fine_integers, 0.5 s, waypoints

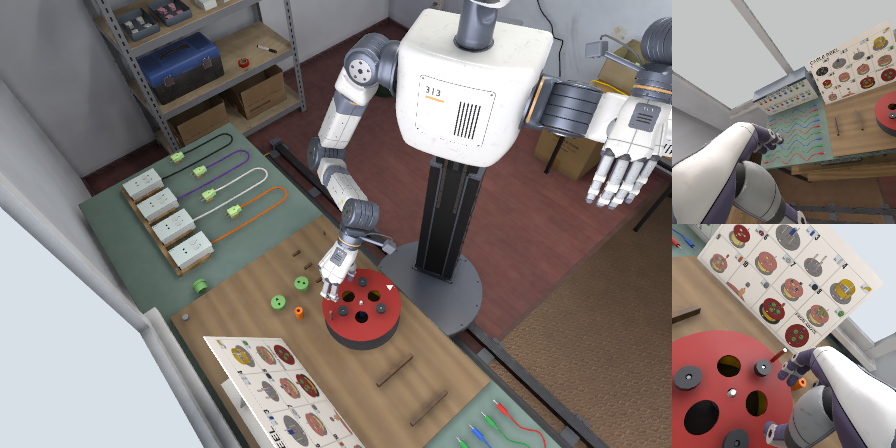R 443 -136 127, 0 1 -100, 97 -22 0, 54, tips 15 13 124, 24 81 125, 6 81 125, -10 40 65, -22 40 58. L 250 299 569, 0 0 -100, -100 0 0, 96, tips 15 12 123, 21 -106 124, 4 -106 125, -13 -107 122, -28 -104 102. Base. Camera 908 165 1177, -49 -32 -81, -46 89 -7
44319,-13644,12735,-24541,-19555,-88,5359,1493,1263,12395,2390,8119,12484,593,8124,12502,-957,3991,6544,-2172,4015,5773,24983,29916,56860,22214,-22209,0,9600,1509,1200,12309,2108,-10567,12423,399,-10621,12529,-1253,-10689,12155,-2813,-10440,10220,0,0,0

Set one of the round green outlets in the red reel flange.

44427,-25497,11321,-24776,-19289,32,5374,1430,1212,12398,2388,8142,12485,569,8103,12491,-963,4003,6524,-2074,3914,5996,24968,30017,56831,22218,-22210,0,9600,1509,1197,12309,2108,-10566,12423,399,-10620,12529,-1253,-10689,12155,-2813,-10440,10220,0,3,0
